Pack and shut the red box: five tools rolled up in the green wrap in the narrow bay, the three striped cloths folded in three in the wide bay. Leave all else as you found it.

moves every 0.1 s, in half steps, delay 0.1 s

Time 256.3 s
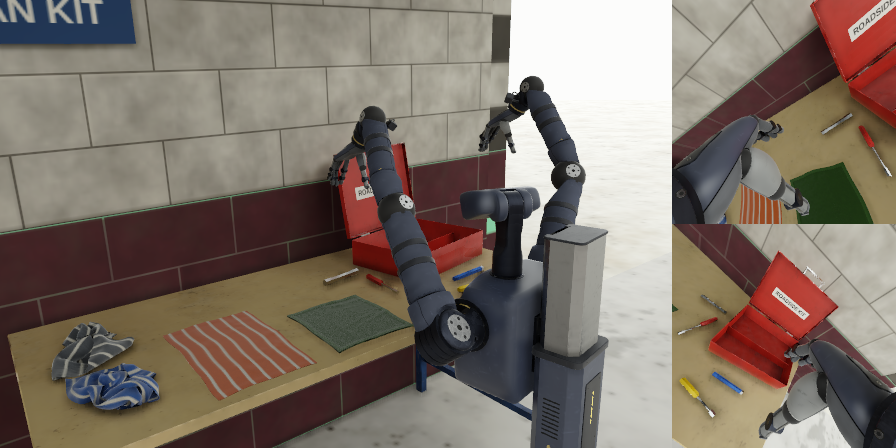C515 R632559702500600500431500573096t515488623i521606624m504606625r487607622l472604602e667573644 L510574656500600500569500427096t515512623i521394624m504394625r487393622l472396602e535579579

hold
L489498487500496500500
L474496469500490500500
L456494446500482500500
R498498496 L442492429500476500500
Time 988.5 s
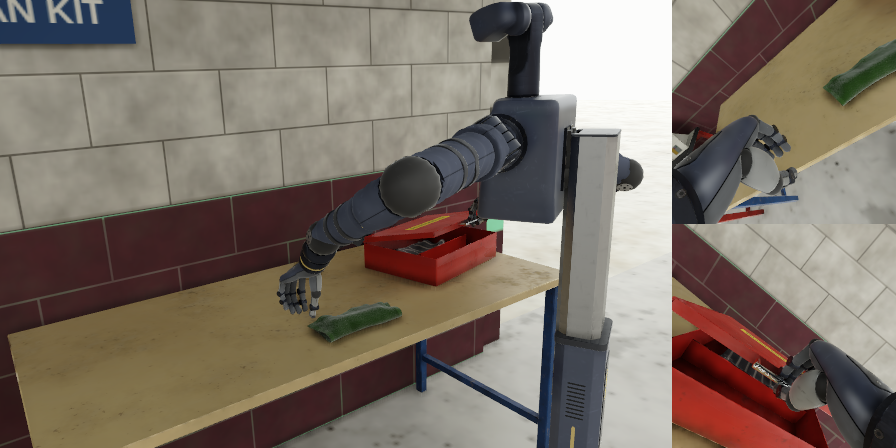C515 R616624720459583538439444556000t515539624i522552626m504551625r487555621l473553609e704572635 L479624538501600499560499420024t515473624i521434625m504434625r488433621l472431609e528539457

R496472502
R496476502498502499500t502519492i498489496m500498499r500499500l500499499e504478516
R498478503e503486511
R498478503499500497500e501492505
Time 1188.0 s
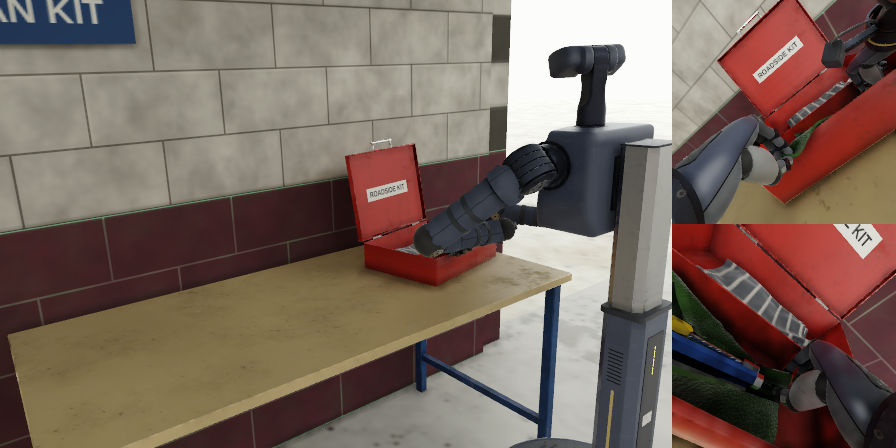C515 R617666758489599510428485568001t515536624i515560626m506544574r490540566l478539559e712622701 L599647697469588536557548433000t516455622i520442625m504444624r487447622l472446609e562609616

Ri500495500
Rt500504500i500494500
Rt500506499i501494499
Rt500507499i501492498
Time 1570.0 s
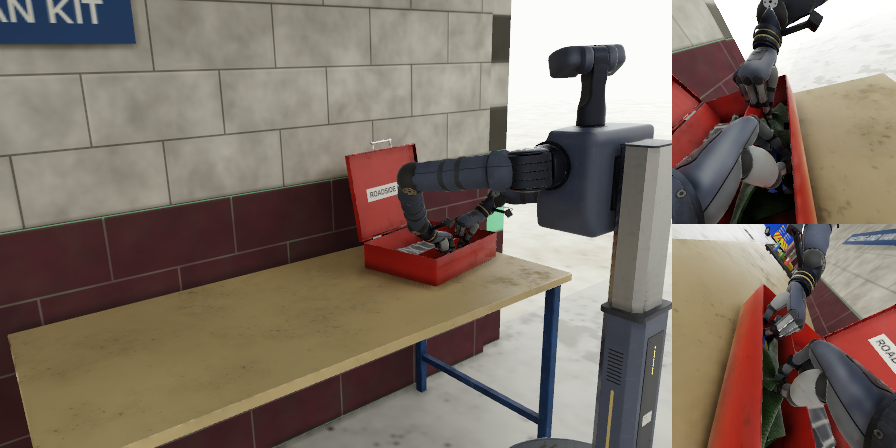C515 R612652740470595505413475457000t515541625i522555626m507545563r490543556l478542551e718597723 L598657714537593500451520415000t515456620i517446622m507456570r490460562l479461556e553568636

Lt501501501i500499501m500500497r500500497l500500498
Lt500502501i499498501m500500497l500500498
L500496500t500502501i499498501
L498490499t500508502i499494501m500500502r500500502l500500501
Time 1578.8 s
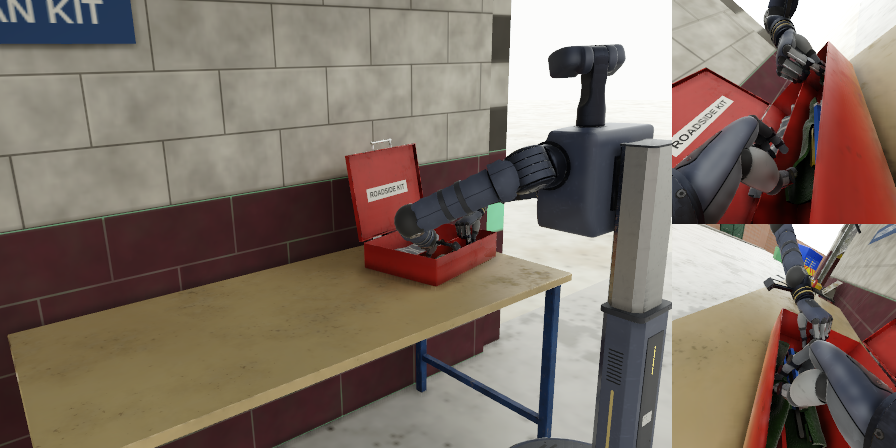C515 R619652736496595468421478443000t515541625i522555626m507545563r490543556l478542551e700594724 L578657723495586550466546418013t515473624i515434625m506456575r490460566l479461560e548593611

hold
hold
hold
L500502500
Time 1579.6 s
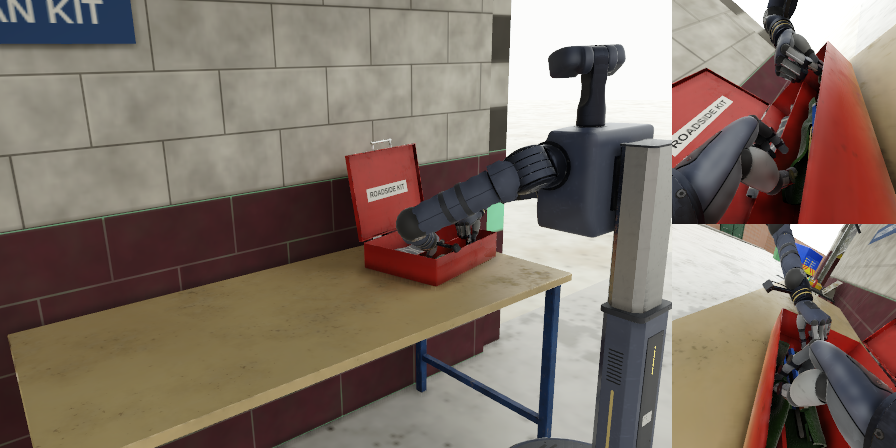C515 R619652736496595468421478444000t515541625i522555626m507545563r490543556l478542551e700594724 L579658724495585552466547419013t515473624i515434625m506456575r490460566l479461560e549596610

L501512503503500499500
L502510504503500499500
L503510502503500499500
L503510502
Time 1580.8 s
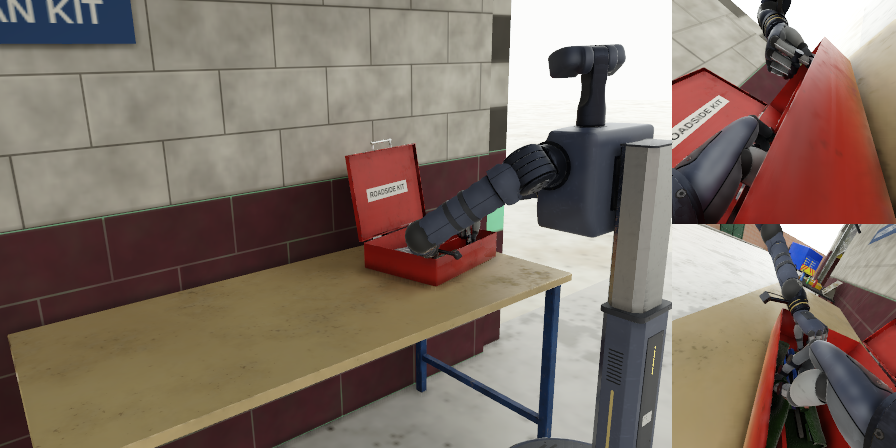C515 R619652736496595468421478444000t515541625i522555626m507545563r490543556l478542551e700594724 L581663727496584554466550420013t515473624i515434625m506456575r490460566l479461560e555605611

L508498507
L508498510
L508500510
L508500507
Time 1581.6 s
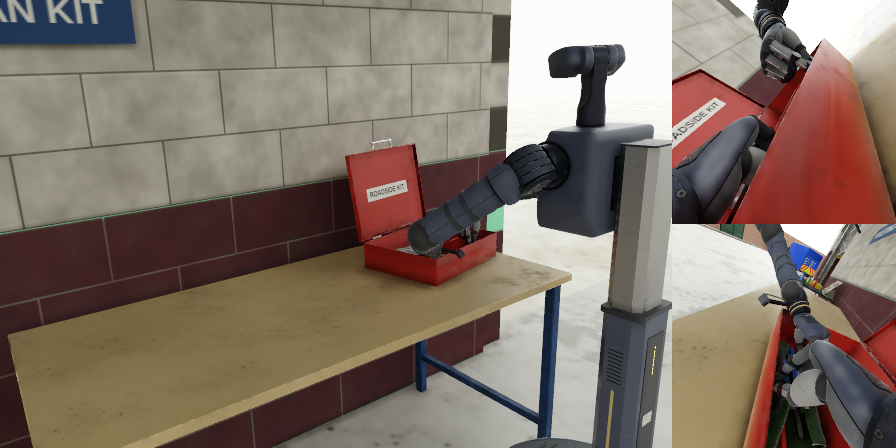C515 R619652736496595468421478443000t515541625i522555626m507545563r490543556l478542551e700594724 L584663731496584555466550420013t515473624i515434625m506456575r490460566l479461560e557605615

L508500510
L508500507
L506500506
hold
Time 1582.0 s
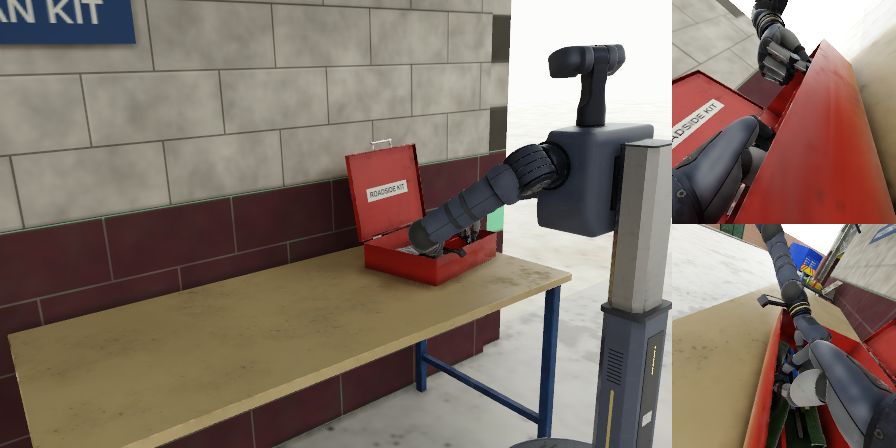C515 R619652736496595468421478443000t515541625i522555626m507545563r490543556l478542551e700594724 L586663733496584554467550420013t515473624i515434625m506456575r490460566l479461560e558605617

hold
Lt501500500
hold
hold
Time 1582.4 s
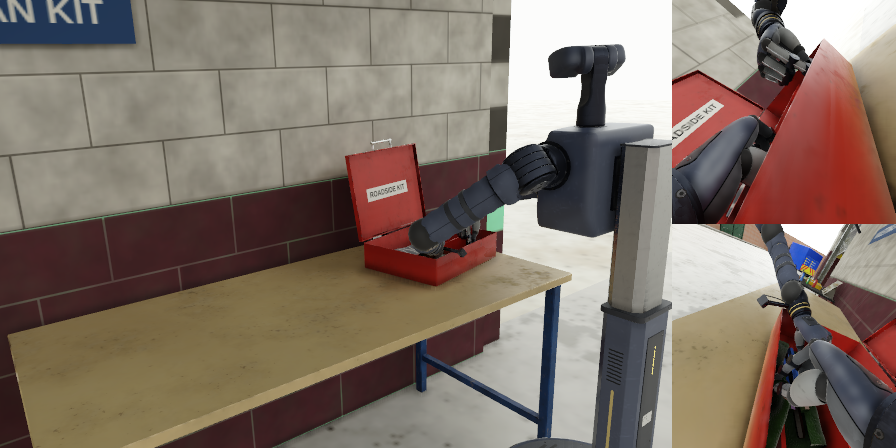C515 R619652736496595468421478443000t515541625i522555626m507545563r490543556l478542551e700594724 L586663733496584555466550420013t515473624i515434625m506456575r490460566l479461560e559605617

Lt500495500i500505500
hold
Lt500495500i501505500
Lt500495500i501505500
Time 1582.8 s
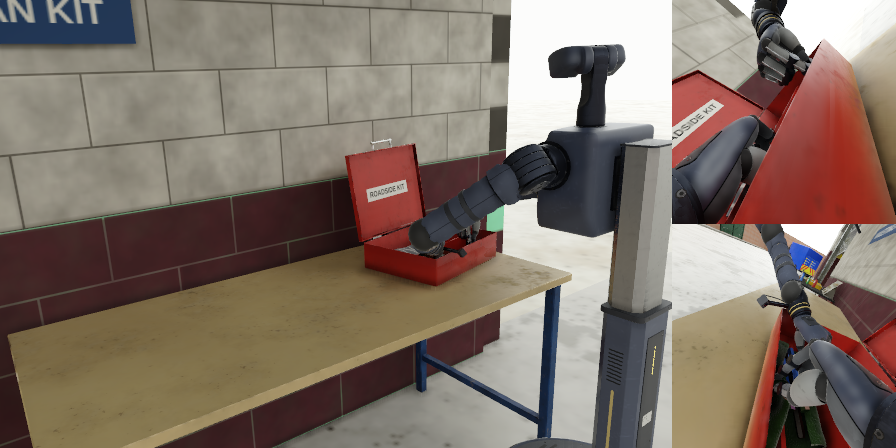C515 R619652736496595468421478444000t515541625i522555626m507545563r490543556l478542551e700594724 L586663733496584554467550420006t515468624i515438626m506456575r490460566l479461560e559605617

Lt500496500i501505500
Lt500495500i500505500
Lt500495500i500505500
Lt500495500i501505500
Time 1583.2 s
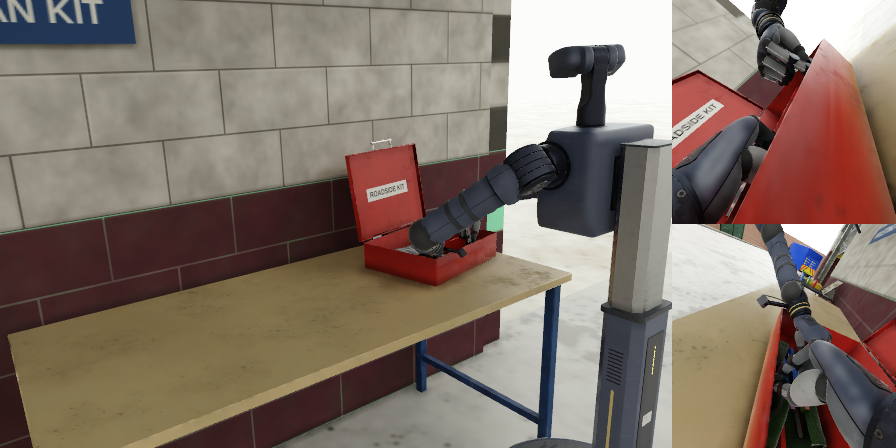C515 R619652736496595468421478444000t515541625i522555626m507545563r490543556l478542551e700594724 L586663733496584555467550420000t515463625i516444626m506456575r490460566l479461560e559605617

Lt500495500i501506499
Lt500493499i501507498
Lt500492499i501507498
Lt500493498m500500499
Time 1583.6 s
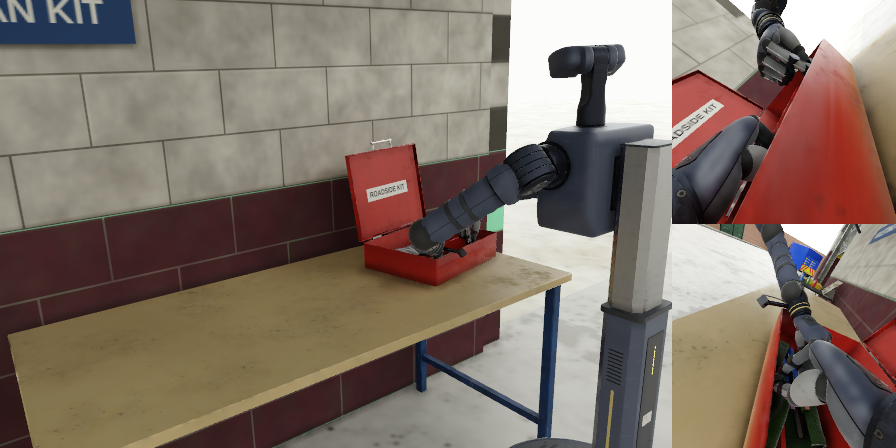C515 R619652736496595468421478443000t515541625i522555626m507545563r490543556l478542551e700594724 L586663733496584555467550420000t515461626i516445626m506456575r490460566l479461560e559605617

Lt502484494i503517494m500500497r500500498l500500498
Lt502476489i504525489r500500497l501500497
Lt502474489i504527488m500500497r500500497
Lt502474489m500500497r500500497l501499497
Lm500500497r500500497
Li504526488m500500497r500500497l500500498
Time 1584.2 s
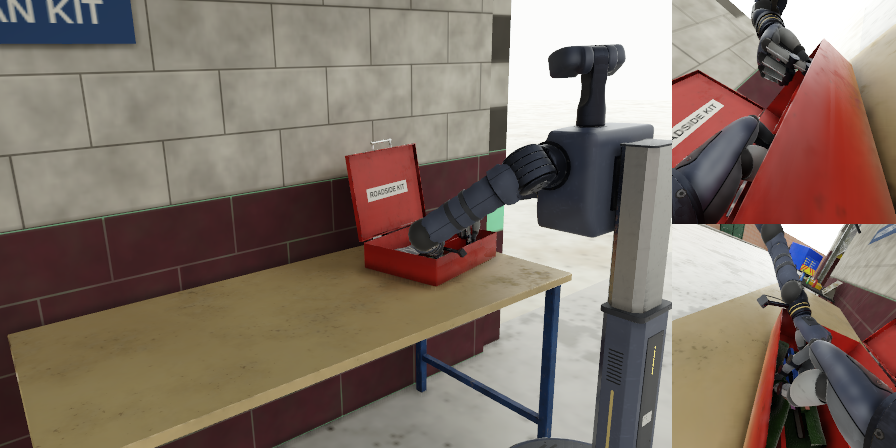C515 R619652736496595468421478443000t515541625i522555626m507545563r490543556l478542551e700594724 L586663733496584555467550420000t516461625i517447626m506456570r490460563l479461556e559605617

Lm500500497r500500497l500500498
Lm500500497l500500498
Lm500500497r500499497l500499498
Lm500500497l500499498
Lm500499498
L500496500m500499498r500499499l500499499
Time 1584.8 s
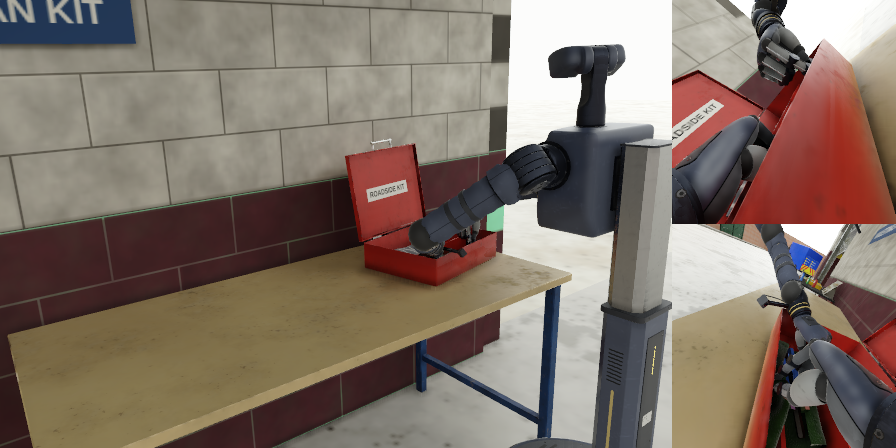C515 R619652736496595468421478443000t515541625i522555626m507545563r490543556l478542551e700594724 L586663733496584555467550420000t515461625i517447626m506456564r490459557l478459552e559605617

L500492500499500497500
L502488501r499499499
L503486499497502498500r499499499
L503484499r500498499
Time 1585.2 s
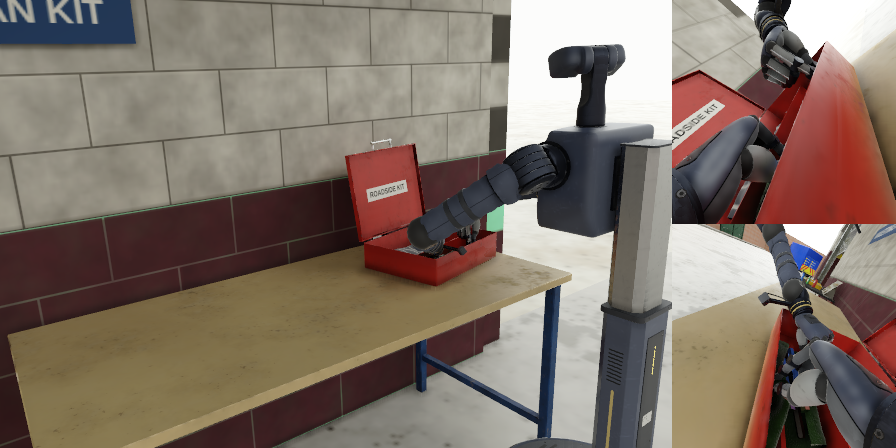C515 R619652736496595468421478443000t515541625i522555626m507545563r490543556l478542551e700594724 L586662733497584554467550420000t515461625i517447626m506455563r490458556l478458551e558604617

L502482501497502498500
L502482501497502498500
L500482500497502498500
L502484497497502498500
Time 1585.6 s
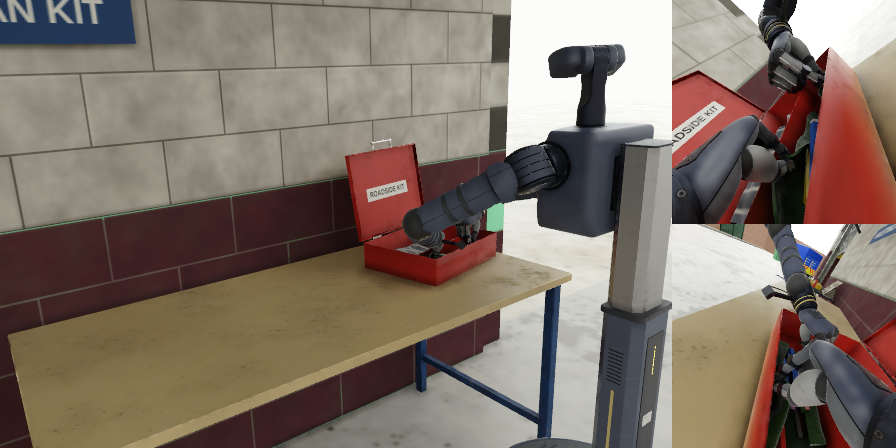C515 R619652736496595468421478444000t515541625i522555626m507545563r490543556l478542551e700594724 L587658733499586552466549419000t515461625i517447626m506455563r490457556l478458551e555598619

L502484497496504495500
L502484497495504492500
L502484497495504492500
L503484495494504494500
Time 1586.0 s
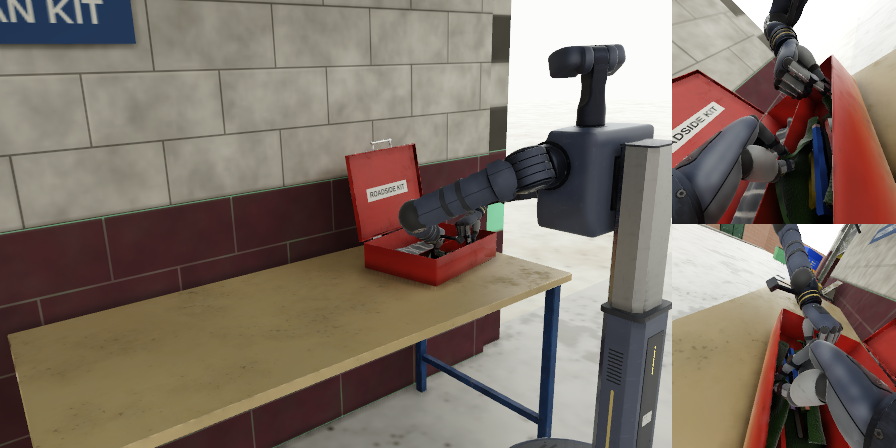C515 R619652736496595468421478444000t515541625i522555626m507545563r490543556l478542551e700594724 L587655733504587549466547419000t515461625i517447626m506455563r490457556l478458551e552593621

L503484495494504494500
L506484494497504493500
L507484492497506493500
L505486491495506492500
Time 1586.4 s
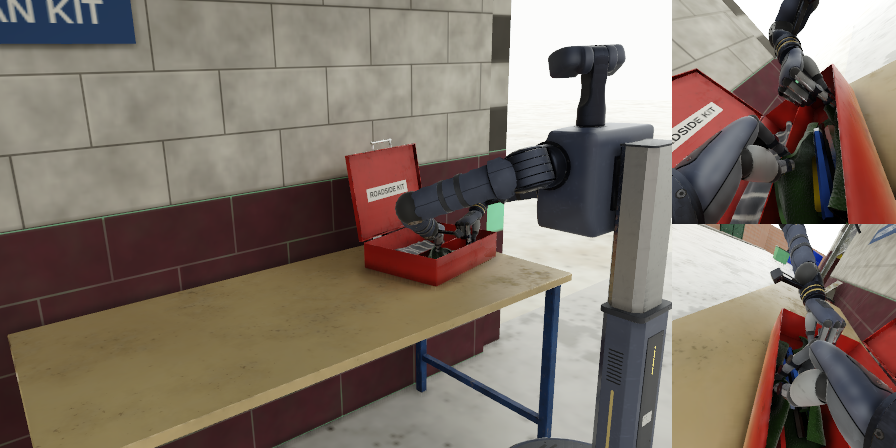C515 R619652736496595468421478444000t515541625i522555626m507545563r490543556l478542551e700594724 L589651731509588546466546418000t515461625i517447626m506455563r490457556l478458551e550587622

L504488493494506494500
L505488491494506494500
L506488494496504495500
L506490494498504496500
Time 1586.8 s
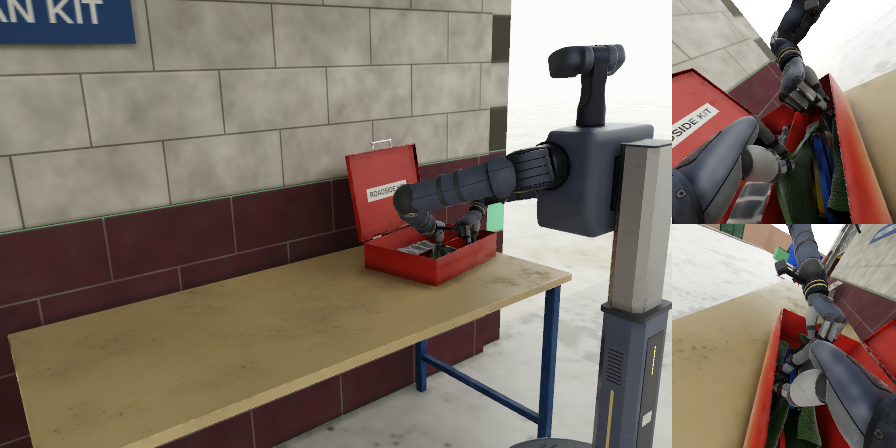C515 R619652736496595468421478444000t515541625i522555626m507545563r490543556l478542551e700594724 L590649730515589542465545418000t515461625i517447626m506455563r490457556l478458551e549582623

L506492494498504496500
hold
hold
hold
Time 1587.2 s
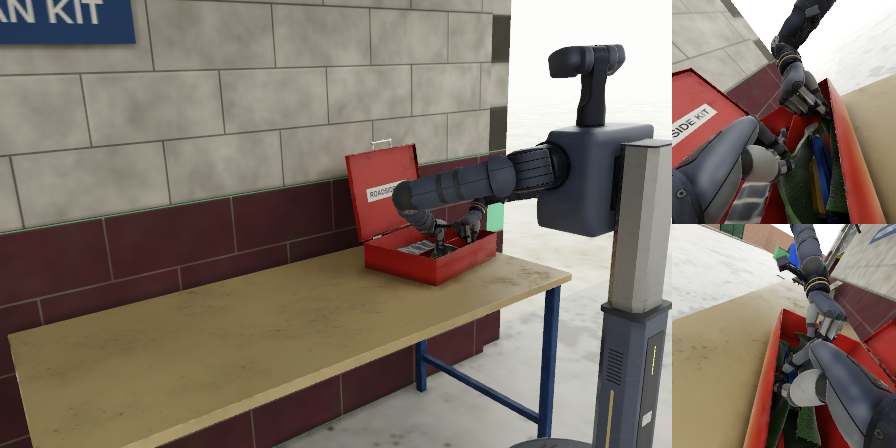C515 R619652736496595468421478444000t515541625i522555626m507545563r490543556l478542551e700594724 L591648729518590540464544418000t515461625i517447626m506455563r490457556l478458551e548579624

hold
hold
hold
hold
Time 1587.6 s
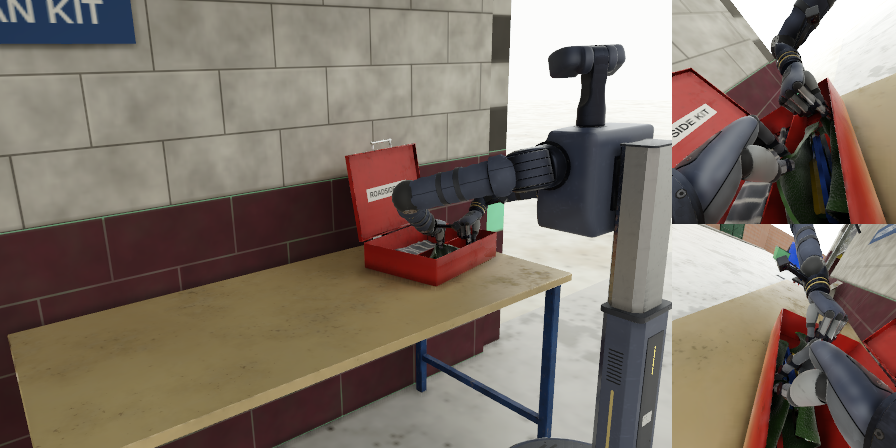C515 R619652736496595468421478444000t515541625i522555626m507545563r490543556l478542551e700594724 L591648729518590540464544418000t515461625i517447626m506455563r490457556l478458551e548579624

hold
hold
hold
L501496498
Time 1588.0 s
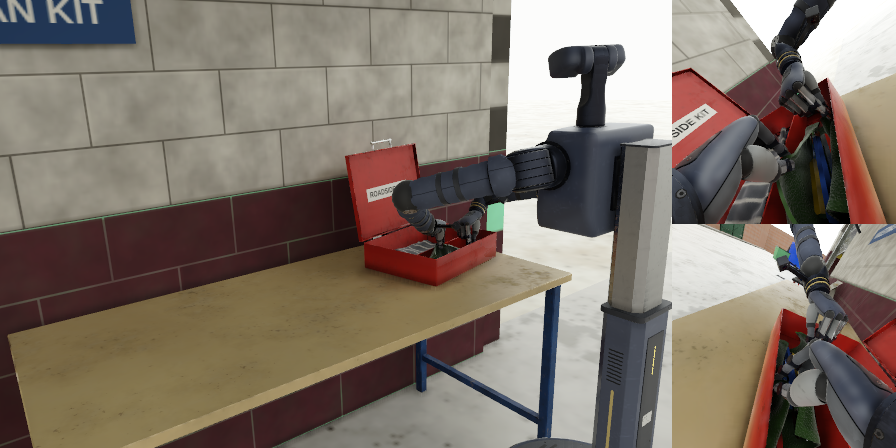C515 R619652736496595468421478444000t515541625i522555626m507545563r490543556l478542551e700594724 L591648729518590540464544418000t515461625i517447626m506455563r490457556l478458551e548579624

R501502498 L502494497
R501504498 L502490497
R500504500 L502490497
R500502500 L502490497
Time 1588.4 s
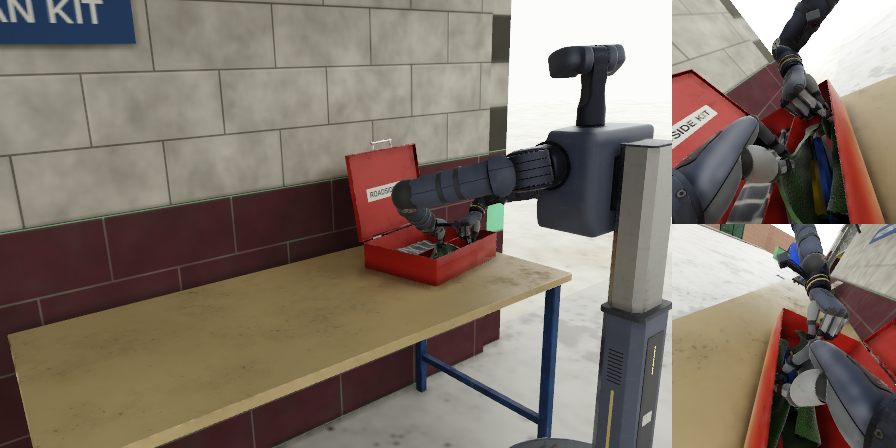C515 R619653736496595468421478444000t515541625i522555626m507545563r490543556l478542551e700595724 L591646728518590540464544418000t515461625i517447626m506455563r490457556l478458551e548579623

R500502500 L502490497
R501502498 L502488497
R501502498 L502488497
R500502500 L502488497
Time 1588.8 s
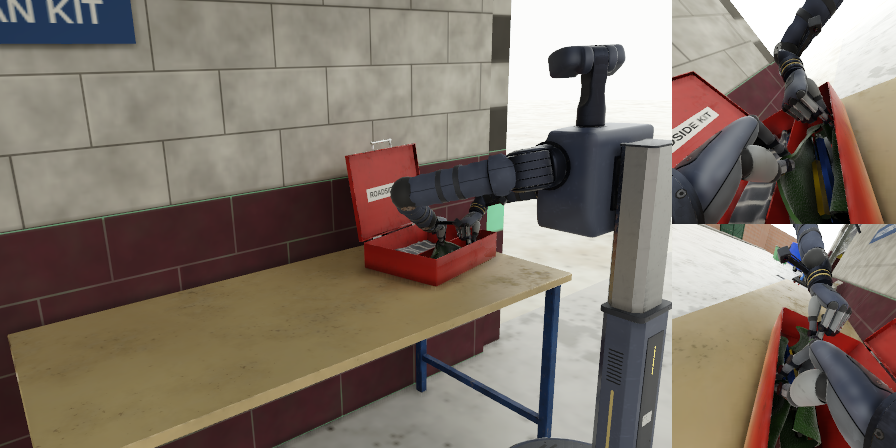C515 R619653736496595468421478443000t515541625i522555626m507545563r490543556l478542551e700595724 L591645728518590540464544418000t515461625i517447626m506455563r490457556l478458551e547577623

R500502500 L502490497
R501502498 L502492497
hold
L501496498
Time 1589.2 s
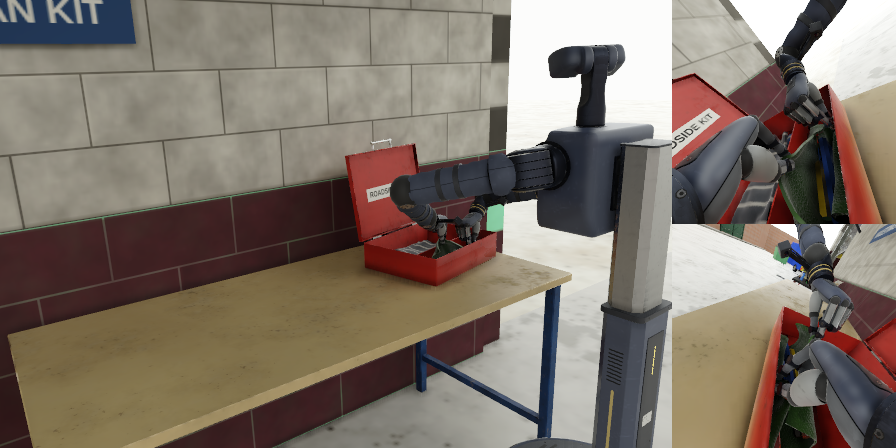C515 R619654736496595468421478444000t515541625i522555626m507545563r490543556l478542551e699595723 L592643727518590540464544418000t515461625i517447626m506455563r490457556l478458551e546575623

hold
hold
hold
hold
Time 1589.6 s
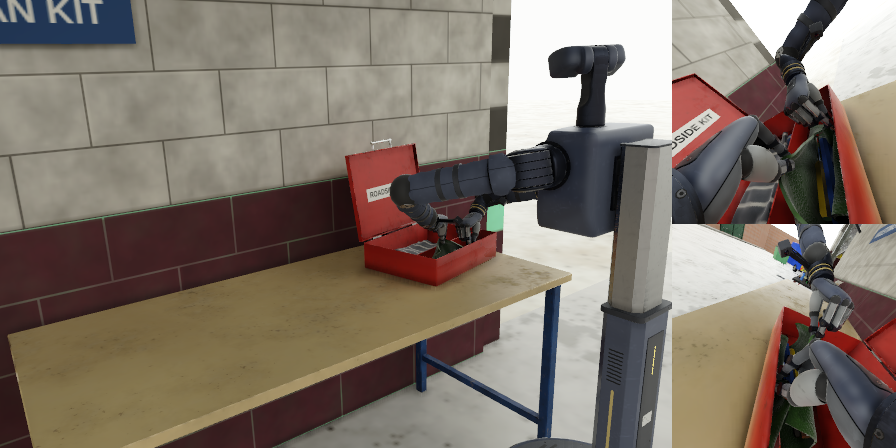C515 R619654736496595468421478444000t515541625i522555626m507545563r490543556l478542551e700595723 L592643727518590540464544418000t515461625i517447626m506455563r490457556l478458551e546575623

hold
hold
hold
hold
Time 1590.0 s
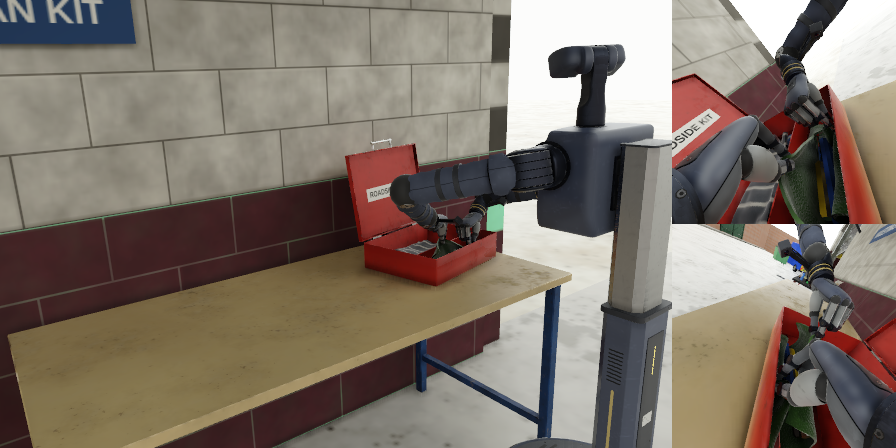C515 R619654736496595468421478444000t515541625i522555626m507545563r490543556l478542551e699595723 L592643727518590540464544418000t515461625i517447626m506455563r490457556l478458551e546575623

hold
hold
R500498500 L498502499
R500494500499500502500 L500506500
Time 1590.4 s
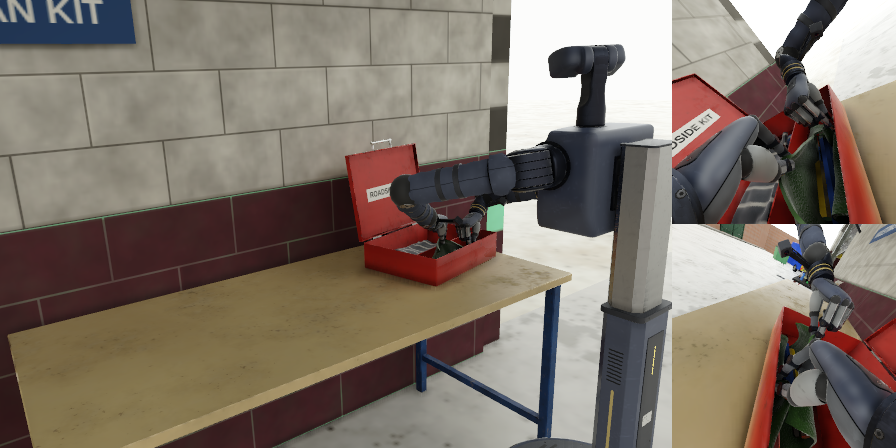C515 R619654736496595468421478444000t515541625i522555626m507545563r490543556l478542551e699595723 L592643727518590540464544418000t515461625i517447626m506455563r490457556l478458551e546575623

R501490498 L500510500
R503490499499500502500 L500512500497500501500
R503492499499500502500 L502514501
R503492499498500503500 L502514501
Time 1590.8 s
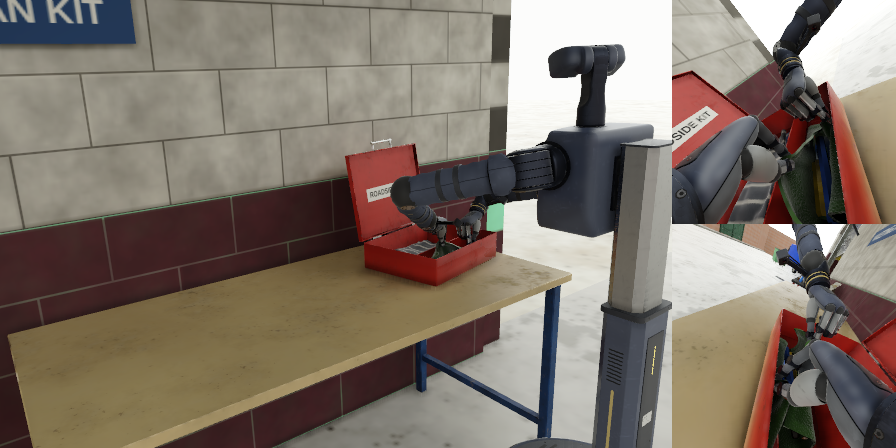C515 R619652736495594467421476444000t515541625i522555626m507545563r490543556l478542551e700595724 L592645728518590539464543417000t515461625i517447626m506455563r490457556l478458551e547576623

R502494501 L501514498498502499500
R500494500 L502510497497504498500
L506508494494504499500
L507508492492506498500
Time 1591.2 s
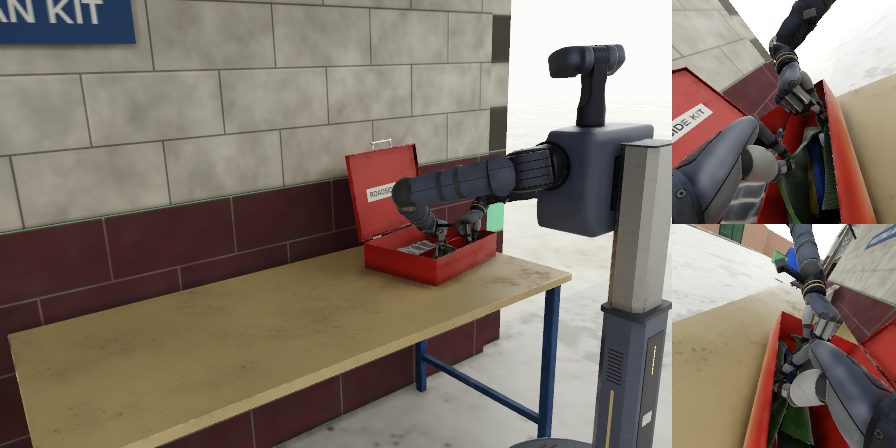C515 R620651736494594467421475444000t515541625i522555626m507545563r490543556l478542551e701595724 L592648727519591537463542417000t515461625i517447626m506455563r490457556l478458551e548577624

L508506491493506496500
L510506492493506496500
L510508492493506496500
L507508492493508496500
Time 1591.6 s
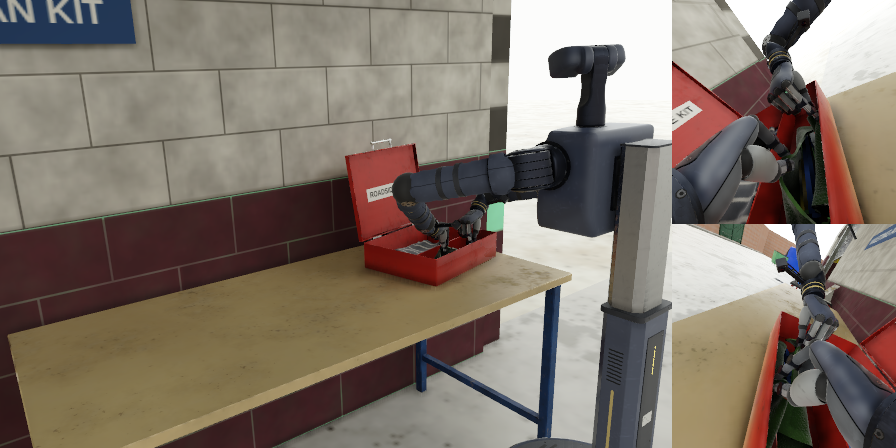C515 R620651736494594467421475444000t515541625i522555626m507545563r490543556l478542551e701595724 L594650725523592531460538417000t515461625i517447626m506455563r490457556l478458551e548575627

L507510492493506496500
L507508492493504496500
L508510491493506496500
L507510492493506496500
